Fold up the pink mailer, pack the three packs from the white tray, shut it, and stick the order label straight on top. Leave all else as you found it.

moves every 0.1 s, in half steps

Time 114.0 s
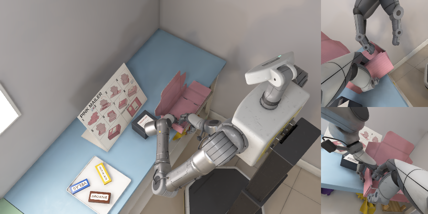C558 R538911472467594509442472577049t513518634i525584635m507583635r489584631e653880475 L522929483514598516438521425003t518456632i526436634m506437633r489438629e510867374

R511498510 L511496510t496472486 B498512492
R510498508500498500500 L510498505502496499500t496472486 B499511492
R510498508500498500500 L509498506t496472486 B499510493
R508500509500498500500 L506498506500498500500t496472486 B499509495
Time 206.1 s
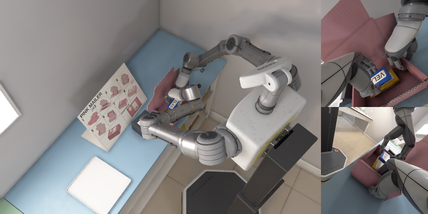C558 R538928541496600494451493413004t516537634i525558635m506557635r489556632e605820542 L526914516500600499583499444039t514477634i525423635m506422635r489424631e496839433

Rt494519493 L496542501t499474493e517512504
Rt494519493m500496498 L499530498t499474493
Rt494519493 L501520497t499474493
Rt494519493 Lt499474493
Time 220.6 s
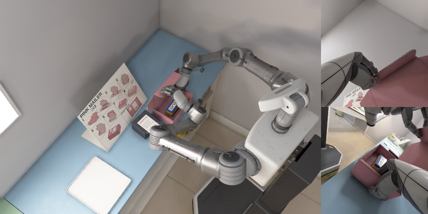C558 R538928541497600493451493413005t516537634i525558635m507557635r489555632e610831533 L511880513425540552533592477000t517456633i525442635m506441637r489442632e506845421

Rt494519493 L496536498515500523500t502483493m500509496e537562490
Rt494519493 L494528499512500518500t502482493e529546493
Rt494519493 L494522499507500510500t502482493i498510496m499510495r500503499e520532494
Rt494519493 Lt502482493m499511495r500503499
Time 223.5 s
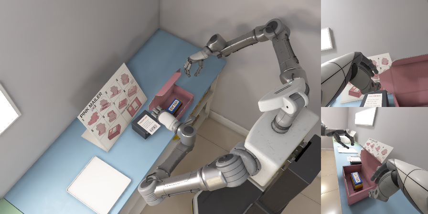C558 R552888550484590460403479490026t515529634i525572636m506572635r489573631e651802549 L504883479472571565578556473025t515470634i525429635m507428635r489428631e496860365

R523464521478530500500 L466500484500510464500e476458451
R510472520480532499500 L461498502501508466500e476458470
R496482519480532499500 L458496516500508467500
R481490519482532498500 L457496526499510465500
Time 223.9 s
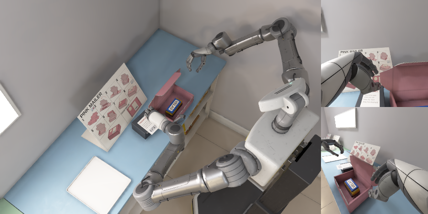C558 R553883554475584451403480516026t515529634i525572636m506572635r489573631e658800549 L497883481496575566588534467025t515470634i525429635m507428635r489428631e491852357

R476496518483532496500 L456496528499510465500
R472498516483534496500 L456496528499510465500
R471498514483534496500 L456496528499510465500e476454511
R470500517483534496500 L456496528499510465500e477452515
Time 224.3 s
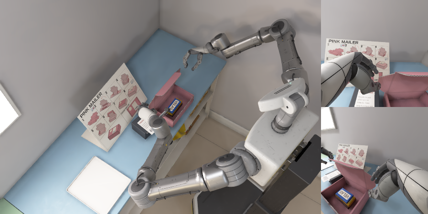C558 R547882558465578448410487540026t515529634i525572636m506572635r489573631e658802549 L489883487520573565591510460025t515470634i525429635m507428635r489428631e487843357

R470498517483534496500 L461496525499508469500e481460519
R470498517485534495500 L477496515
R471498514486534497500 L493496504499500496500
R469498515484534498500
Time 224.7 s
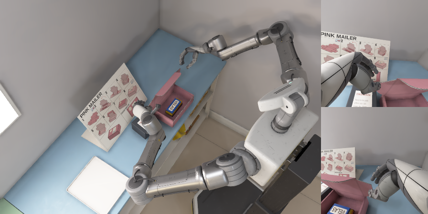C558 R540882562455573448422496562026t515529634i525572636m506572635r489573631e657806549 L485882490530570564591500458025t515470634i525429635m507428635r489428631e484838359

R475498514486530497500
R486498507
R494498499499506498500
R501500497500502500500
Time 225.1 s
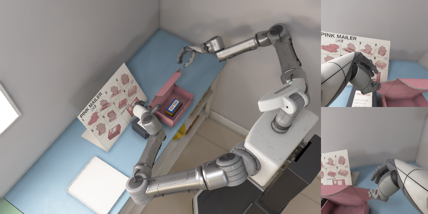C558 R537882564451571450429500570026t515529634i525572636m506572635r489573631e657810549 L485882490529571564591500458025t515470634i525429635m507428635r489428631e484838359

hold
hold
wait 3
L503498498
hold
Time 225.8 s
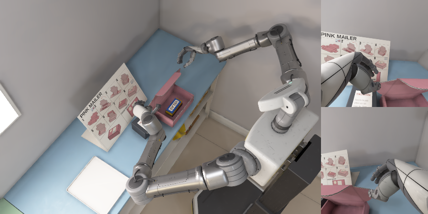C558 R537882564450571450429500570026t515529634i525572636m506572635r489573631e657810549 L485882490529571564591500458025t515470634i525429635m507428635r489428631e484838359

hold
hold
R496514483504500507500 L514514507503500505500
R492528469507500510500 L525528517507500510500
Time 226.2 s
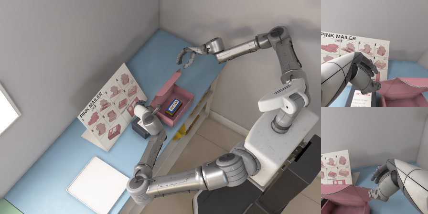C558 R536884562449570451429497570026t515530634i525572636m506572635r489573631e658814548 L487884491528570565591503458025t515470634i525429635m507428635r489428631e485840360

R493534471505500508500 L529532522505500508500
R490524478504500507500 L520524520505500504500
R488522482 L513522520504500502500
R486518483 L508520516
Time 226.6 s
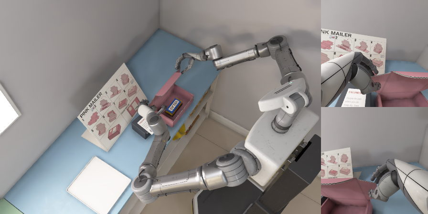C558 R533890558446570453429493570026t515530634i525572636m506572635r489573631e661827546 L491890496526570567591507458025t515470634i525429635m507428635r489428631e489849363

R491510489 L505512508
hold
R501498497
hold
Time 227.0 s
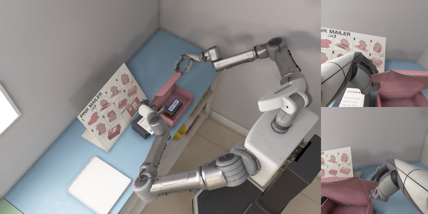C558 R533891557446570453429493570026t515530634i525572636m506572635r489573631e660830545 L491891497525569567591507458025t515470634i525429635m507428635r489428631e490851365

Rt500501500i500498500m500498500r500498500 Lt500498500m500501500r500501500
Rt501504500i500495500m500495500r500495500 L502498499t501495500i500504500m500505500r500504500
Ri500494500m500495500 Lt501495500
Rt501504500i500494500m500495500r500495500 Lt501495500m500505500r500504500
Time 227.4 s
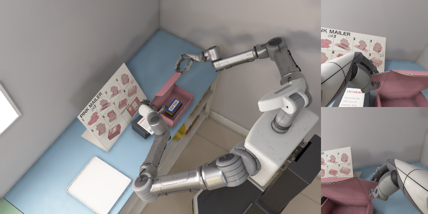C558 R532891557446570453429493570017t516533634i525566636m506567635r489568631e660830545 L491891497525569567591507458017t516466634i525432635m507433635r489431631e490851365

Rt501503500i500494500m500495500r500495500 Lt501495500i500504500m500505500r500504500
Rt501503500i500494500m500495500r500495500 Lt501496500m500505500r500504500
Rt501503501i500494500m500495500r500495500 Lt501496500i500504500m500505500r500504500
Rt501504501i500494500m500495500r500495500 Lt501496500i500504500m500505500r500504500
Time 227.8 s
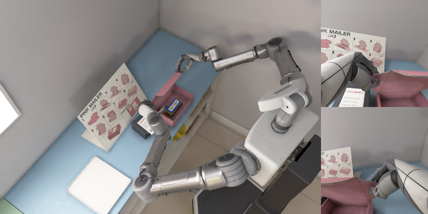C558 R532891557446570453429493570007t516537635i525559636m506561636r489562631e660830545 L491891497525569567591507458007t517460634i525436635m507439635r489436631e490851365

Rt501504500i500495500m500495500r500495500 Lt501496500i500504500m500505500r500504500
Rt501506500m500494500r500495500 Lt501496500i500504500m500506500r500505500
Rt501506499r500496500 Lt500501500i500504501m500500499r500505500
Rt500504499i499497499m500499499 Li500504500m500499499r500499500
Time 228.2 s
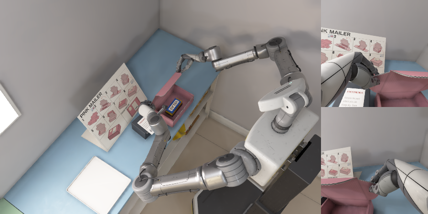C558 R533891557446570453429493570000t517540635i525556636m506557637r489557632e660830545 L491891497525569567591507458002t517460635i525441636m507441636r489441632e490851365

Rt501508497i498494498m500498498r500498499 Lt500498499i500504500m500502499r500501500
Rt501513495i498492497m500497497r500497499 Lt501492498i499502498m500504499
Rt501514495 Lt501487497i498504498m500505499r500502499
Rt501515495i499492497m500496498r500498499 Lt502485495i498505497m499505498r500503499
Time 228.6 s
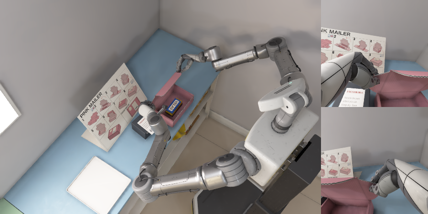C558 R532891557446570453429493570000t517541634i525554636m506557635r489556632e660830545 L491891497525569567591507458000t517458635i524443635m507442636r489440632e490851365

Rt501514495r500498499 Lt501486495m499506498
Rt501514495i498492497 Lt501487495
Rt501514495 Lt501487496
Rt501514496 Lt501487495
Rt501514496 Lt501487495
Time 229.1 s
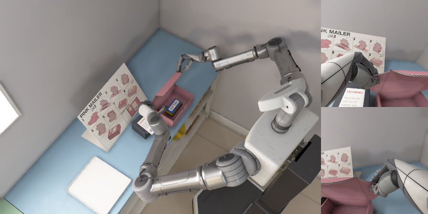C558 R532891557446570453429493570000t517541635i525554636m507556635r489556631e660830545 L491891497525569567591507458000t517458634i524443635m506442636r489441632e490851365

R502498496500502500500t501514495 L501498497500496500500t501487495m500506497
R505498490501516497500t501514495 L506498494500484500500t500487495e506510513
R511500483501530497500t501514495 L513498491497470499500t500487495
R516500480502534496500t501514495 L523498492496466501500t500486496
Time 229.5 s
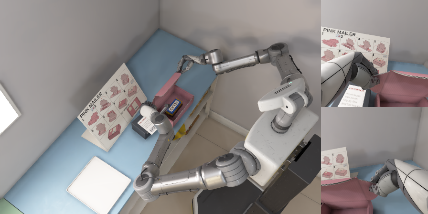C558 R534891556441571461439494579000t517541634i525554636m507557635r489557632e664837542 L492891496516570569595507471000t517458634i524443634m507443636r489441632e491853366

R516500477502534496500t501514495 L530498495496466501500t500486496i500504499r500503499
R513500472502534496500t501514495r500497499e508560471 L533500500493464500500t500486496
R507502467501536494500t501513495 L534500504493464500500t500487495
R502500463502536492500t501513496 L534500509492464498500t500488496i499505498m499507497e533532572
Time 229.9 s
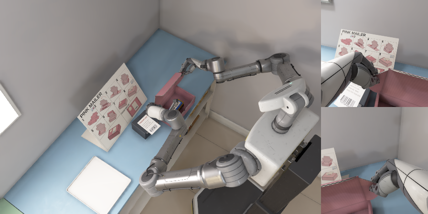C558 R536891552437574478461494592000t517542634i526556636m507557635r489556632e668849536 L497891495498574568600507495000t517456634i525441636m507442636r489442631e497861375

R498500461502536492500t500512496 L535500510493464497500t499488496e537530579
R494502458500536493500t500512496 L536502515492464498500t499489496i498508497e542528583
R493502459500534493500t500512496m500497499 L534502516492464498500t499489496i499507497m500505497e546526582
R488502460499526496500t500511496 L532502520495472496500t499489496m500504498
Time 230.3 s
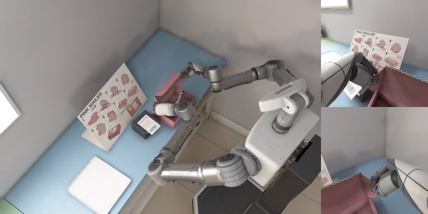C558 R537891547437577494485495599000t517542634i526558637m507555635r489554631e662858532 L502891497482577562598505521000t517456634i525438636m506444635r489444631e505866389

R485502462499516498500t500511496 L529504522498484497500t499489496i499508497
R482504462500508500500t500512496i497487495m500499500 L527502523499494498500t499489496
R480504463t500512496m500501500 L528504525500498500500t499489496
R483504470t501513496m500498499 L523504521t501487496i499514496
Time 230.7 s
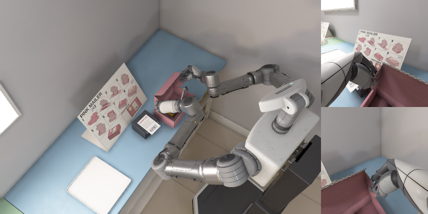C558 R535890542437577500493494600003t517541634i526565638m507556635r489554631e656863528 L506890500477577560595506529004t517456634i525431638m507440637r489444631e510869397

Rt501513495 Lt501488496
R487504484497494499500t501513495 L512504514t501488496
Rt501513495 Lt501489496
Rt501513496 Lt501489496
R489504483t501513496 Lt501489496
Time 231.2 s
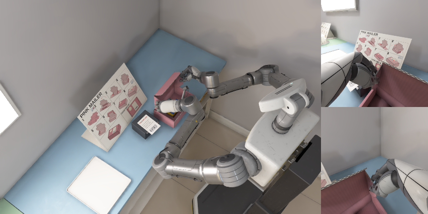C558 R535890542437578501494495600003t517541634i526565638m507556635r489554631e655863528 L506890500476577559595506530004t518455634i525430638m507439637r489444631e511869399

R487504480t501513496 L514504515t501489496
R487506477499492503500t501513495 L518506517502508499500t501489496
R498514471505492511500t501513495 L527514509507510507500t501489496
R510524465512492518500t501513496e533532474 L538524499514510517500t501489496
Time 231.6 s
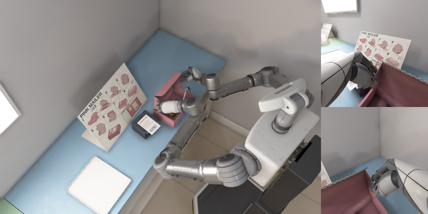C558 R536891540433574504495491599004t517542634i526566639m507557636r489554631e657865526 L507891500472574561595510531005t518455634i525429638m507438637r489444631e512870399

R517530460515490523500t501513496e545538466 L542532494519510521500t501489496e533540474
R516536463516490525500t501513496e546542458 L542536494519510521500t501489496e546550468
R513540465515490526500t501513496e543542453 L538542497517510522500t501489496e547548467
R511544469516492525500t501513496e539540453 L535544499517512522500t501489496e544542469
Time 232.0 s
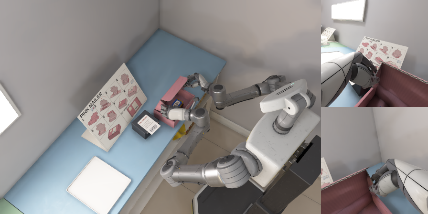C558 R542896536421560512498477597005t517541635i526568639m507557636r489554631e667873518 L514896496460559570591523533005t518454634i526428638m507439637r489444631e520879393

R510546472516492525500t501513495 L531546499517512522500t501489496e544540469
R511544473516490525500t501514495 L527546497517510522500t501489496e542536470
R511544476516490525500t501514495e524536449 L524546494515508523500t501489496e539530475
R509544477516492521500t501514495e516538444 L520544494514508522500t501489496e527520483
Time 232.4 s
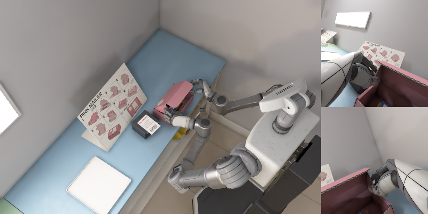C558 R545903534411542519503465594006t517540635i527569639m507556635r489554631e673881508 L517904494451542576586536536005t518455634i527428638m507439637r489444631e530887387

R502530482510492512500t501514495e508524464 L514530500509510513500t501489495
R495514484t501514495 Lt501489495
Rt502515495m499498499 L505506508t501489496
Rt502515495 Lt501488496m500507497
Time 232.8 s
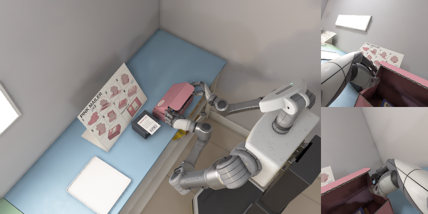C558 R546906533409538519504462592006t517540635i527569639m506555635r489554631e675884502 L518906493450537578585538536005t518456634i527428638m506440637r489444631e531888386

Rt501511496i497482495 L505504508
R492502491t500504499i499494499m501500500 L504504507
R493502493t500499500i499500500m501501500 L503502505
R495502496m501501500r500501500 L502502503
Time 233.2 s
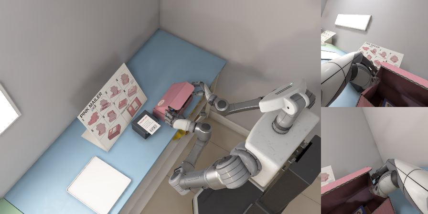C558 R546906533409538518503462593011t516538635i527574640m507557635r489554631e675884503 L518906493451538579585538535004t517456634i527430638m507440637r489444631e531888385

R499500498t500499500i500498500m500501500r500502500 L500502500
R503500501i500497499 L501502497
R506498501t500498500i500499499m500504500r500504500 L499502496t502487495i497516495
R516492499t499494499i499502497m500508500r500509500
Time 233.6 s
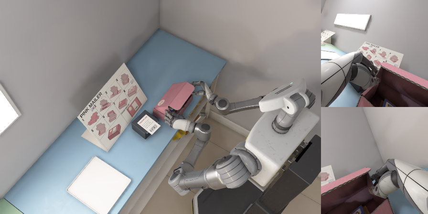C558 R547906534409539517502462593013t516536635i526572639m507559635r489557631e676884503 L517906493451538579586538535004t517457634i527432638m507441636r489444631e531888384

R530482495501498497500t499491499i499506496m500511500r500510500
R539476501500496493500t499490499i499508493m500512500r500511500e544484502
R540472510500492486500t499491499i499508496m500511500r500512501e548480504
R530472521500486478500t499491500i500505500m500511500r500513501
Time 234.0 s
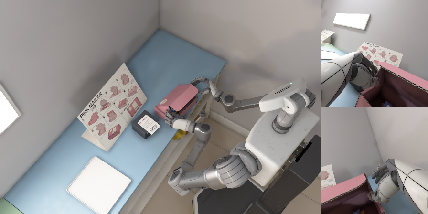C558 R554902535412545513495463593041t513520634i525580633m507574635r489572631e684881504 L518906493452538579586538534001t517457634i526435637m507444635r489444631e530888384

R524472532500482471500t499492499i500504502m500511500r500513500
R521472539500480467500t499494499i500505502m499511500r500512500 Lt502486495i498510497m500501500
R522472541499480465500t499495499i500508501m499511500r500512500
R514470532499478465500i500508500m500509500r500510500
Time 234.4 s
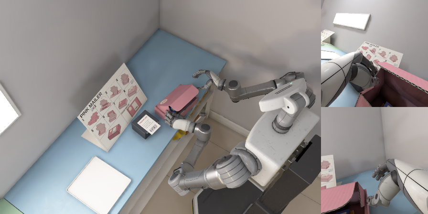C558 R559897542423564501474467591062t512509633i525588636m506588635r489588631e690866518 L518906493452538579586538534001t517457634i526435637m507444635r489444631e530888384

R507468526499478465500t500498500r500506500e494386590
R497466514500480467500t500502501e478386584
R488462503500480467500m500501500
R481458493499480465500
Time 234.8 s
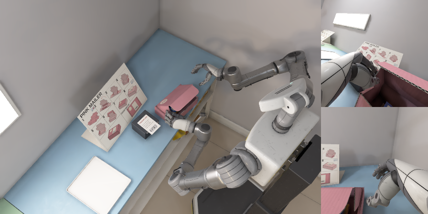C558 R558891545441580490454476585065t512510634i525592635m507592635r489592631e687844535 L518906493452538579586538534001t517457634i526435637m507444635r489444631e530888384

R479458490499480465500
R478458488500480464500
R477458486499480465500
R473462484499480465500
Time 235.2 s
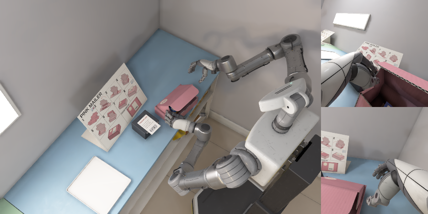C558 R554884542464592483438490578065t512510634i525592635m507592635r489592631e676824545 L518906493452538579586538534001t517457634i526435637m507444635r489444631e530888384

R470468479499480465500
R459478462499480465500 Lt502485495m500501500
R449492447499480465500
R441502438499480465500e375464505
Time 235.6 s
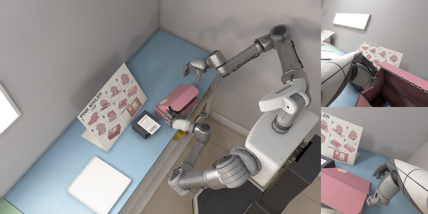C558 R547881534490597479427508568065t512510634i525592635m507592635r489592631e658812549 L518906493452538579586538534001t517456634i526435637m507444636r489444631e530888384

R439506435499480465500
R437506433500480467500
R439508432500480467500
R439508432500480467500
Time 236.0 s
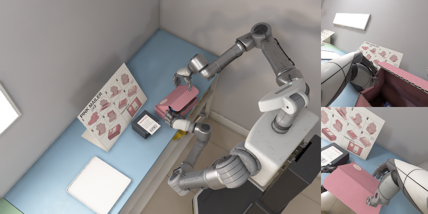C558 R535884521517596478422527557065t512510634i525592635m507592635r489592631e632806546 L518906493452538579586538534001t517456634i526435637m507444636r489444631e530888384

R443508435501482468500e373482459
R463502457501488480500 Le499498503
R486498483
hold
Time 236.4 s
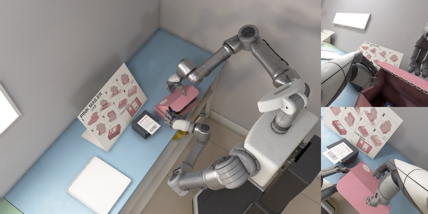C558 R529884514531593480422536551065t512510634i525592635m507592635r489592631e616804541 L517906492452538579586538534001t517456634i526435637m507444636r489444631e530888384

hold
hold
hold
hold
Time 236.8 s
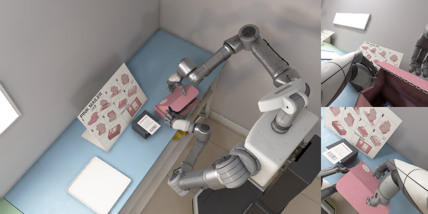C558 R529884514530593480422536551065t512510634i525592635m507592635r489592631e616804541 L517906492452538579586538534000t517456634i526435637m507444636r489444631e530888384

Lt502485494i499510497m500501499
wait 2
R505508497501506502500
R510518493503510505500
R513522491506512506500
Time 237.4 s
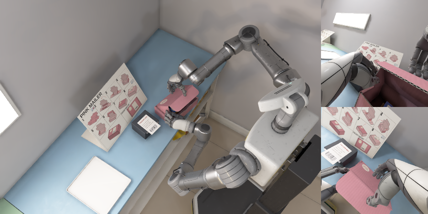C558 R530886514528594480423534554065t512510634i525592635m507592635r489592631e617806541 L517906493452538579586538534001t518456634i526434637m507443636r489444631e530888384

R513522491506512506500
R513522491504512507500
R513522491504512507500e506514501
R513522491506512506500e502516499
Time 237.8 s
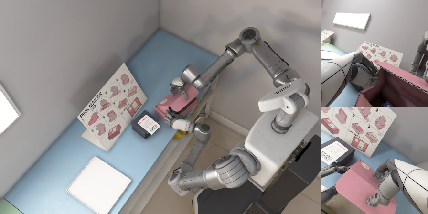C558 R532891512522596481427529562065t512510634i525592635m507592635r489592631e619810542 L517906493452538579586538534001t518455634i526434637m507443636r489444631e530888384

R511520491505512504500
R507512493502508503500
Rt500500499
Ri500499500r500499500
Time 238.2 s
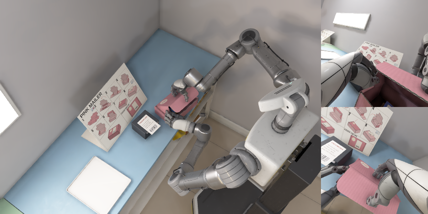C558 R533893512518597483430525567066t512510634i525592635m507592635r489592631e619812542 L518906492452538579586538534001t518456634i526434637m507443636r489444631e530888384

Rt500504500i500496500m500498500r500495500
Rt500507500i500495500r500494500 Lt501489496i498508498m500501500
Rt500505500i500497500 Lt500496499i499503499
Rt500502500i500498500m500499500 L499498498t500501500i500499500m500499500
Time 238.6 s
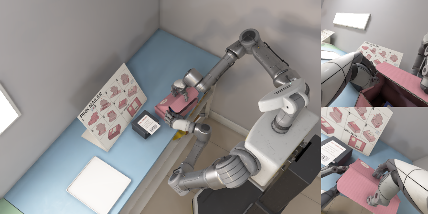C558 R533893512518597483430525567062t512512634i525590635m507592635r489587631e619812542 L518906493452538579586538534001t517456634i526434637m507443636r489444631e530888384

Rt499499500i500499500 L498498497r500499500
L499496496i501499500m500498500r500498500
Rt499499500i499500500m500500501 L507490481t500500499i500499500m500498500e509508485
L513482468t500501499i500496500m500497500r500496500e516516466
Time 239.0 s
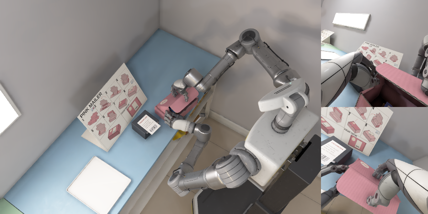C558 R533894512518597483430525567064t512511634i525590635m507592635r489586631e619812542 L518906491453539579586538533006t517460635i526433637m507441636r489442631e531888382

Rt500499500 L508480457495506503500t499505499i499495499m500492500r500492500e497506452
L494478454492514505500t499509499i499495499m500490500r500489500
L473482458487522509500t498512499i499494499m500488500r500489501
Ri501501500r500506500 L460488464483528511500t498514499i499493499m500489500r500488501
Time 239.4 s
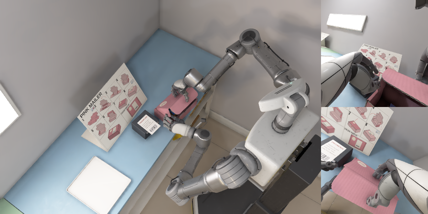C558 R533894511518597482430526567065t512510634i524590635m507592636r489586631e619812542 L517902483459542581588542523024t515469634i525427636m507431636r489431631e526887370

L453490468482532512500t498511500i500491499m500489499r500488500
Rt500501500 L454490470482532512500t499509501i500490500m500489500r500488500e414434441
L456490476479532511500t499508501i500489500m500489500r500489500e419428453
L460492486477530508500t498509500i500489500m500489500r500489500e428426463
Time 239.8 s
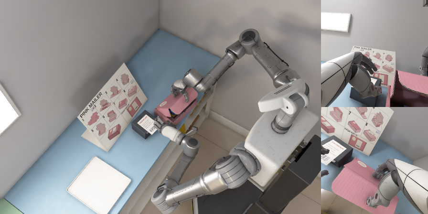C558 R533894511519597482430526567066t512509634i525591635m507592636r489592631e619812542 L508901477473551582586551496050t513482634i525415636m507417635r489416631e509874358

Rt500502500 L464494504476530504500t498509500i500490500m500490500r500490500
L470496520474530500500i500495500
L474494529474528500500
L476494532473528499500
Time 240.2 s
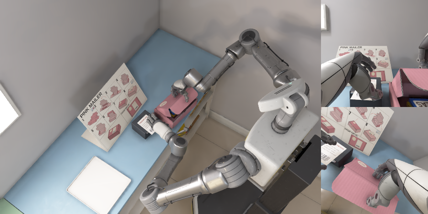C558 R533894511519597482430526567066t512509634i525591635m507592636r489592631e619812542 L501901480489565575581549470068t512491634i525406635m507407635r489406631e498861356

Rt500502500 L474496534473528499500e451432527
L473496532473528499500e451426532
L474496534473528499500e456426538
Rt500503500 L477496534473528499500
